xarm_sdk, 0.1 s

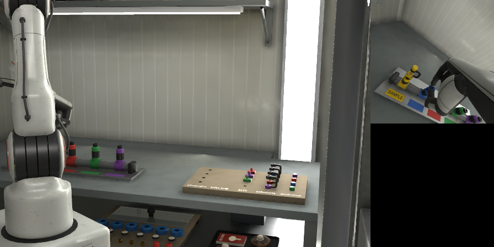R 357 491 100, 0 0 -100, 89 46 0, 5, tips 25 47 155, 26 83 158, 9 64 89, -15 61 80, -32 59 72. Base. Camera -445 -993 472, 69 70 -19, 71 -70 1
arm.set_servo_cartesian([357.1, 490.6, 99.8, -179.9, 0.1, 117.6])
arm.set_gripper_position(32)
arm.move_thumb(25.5, 46.8, 155.5)
arm.move_index(25.6, 82.8, 157.5)
arm.move_middle(9.1, 63.6, 89.2)
arm.move_ring(-14.7, 60.5, 79.9)
arm.move_little(-31.6, 58.8, 72.5)
base.move(0.0, 0.0, 0.0)

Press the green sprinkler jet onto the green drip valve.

arm.set_servo_cartesian([356.8, 490.6, 100.6, -179.9, 0.2, 117.6])
arm.set_gripper_position(57)
arm.move_thumb(24.5, 44.7, 154.5)
arm.move_index(24.6, 87.9, 157.0)
arm.move_middle(9.1, 61.5, 98.4)
arm.move_ring(-14.7, 58.9, 85.6)
arm.move_little(-31.1, 57.2, 77.2)
base.move(-0.1, 0.0, 0.0)
